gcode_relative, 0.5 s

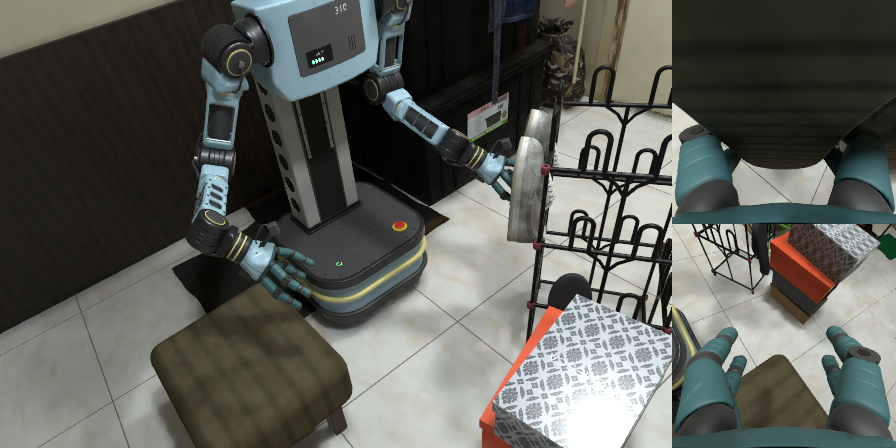R 413 -354 543, 52 53 -67, 81 -55 19, 94, tips 19 -57 133, 19 53 134, -19 53 134, -19 -53 134. L 463 297 459, 71 45 -54, 56 -83 4, 69, tips 19 40 131, 19 -45 132, -19 -46 131, -19 42 131. Camera 1122 -607 1260, -70 36 -62, 56 81 -17

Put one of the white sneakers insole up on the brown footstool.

T1 G91 G1 X-3.1 Y29.6 Z14.6 A7.7 B13.3 C-0.6 S109.8
T1 M100 (thumb) 0.0 -1.1 -0.7
T1 M100 (index) 0.0 4.6 -1.2
T1 M100 (middle) 0.0 4.7 -1.2
T1 M100 (ring) 0.0 -4.6 -1.2
T2 G91 G1 X-16.2 Y-10.1 Z42.8 A0.0 B0.0 C0.0 S53.8
